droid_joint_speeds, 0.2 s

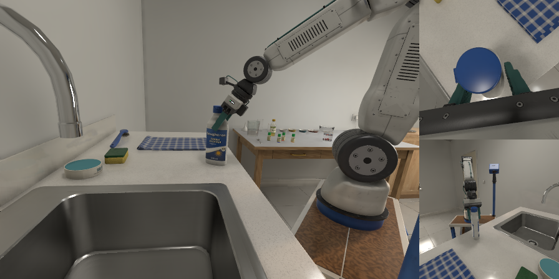R joints -15 -15 138 3 24 -5, 652 84 1055, 52 16 -84, 29 -96 0, 53. Camera 240 673 1183, 59 -77 -24, -79 -61 4

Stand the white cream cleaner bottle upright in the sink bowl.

[0.00, 0.00, 0.00, 0.00, 0.00, 0.00, 0.55]
